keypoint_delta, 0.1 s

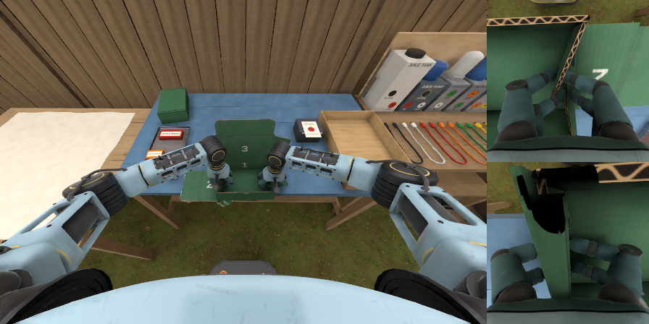R 121 648 341, 0 100 1, -100 0 1, 7, tips 19 -14 106, 19 9 104, -19 10 105, -19 -12 105. L -95 619 338, 0 100 0, -100 0 2, 0, tips 18 -6 122, 19 -20 129, -19 -6 126, -19 8 126. Base. Head 0 54. Camera 1444, 0 81 58, 100 0 0

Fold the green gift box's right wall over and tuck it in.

R500509500496499499505499499t500501499i500500500m500499500r500501500 L502502501499500499499500499t500518510i500493505m500482508r500517508 B500500500 E500500
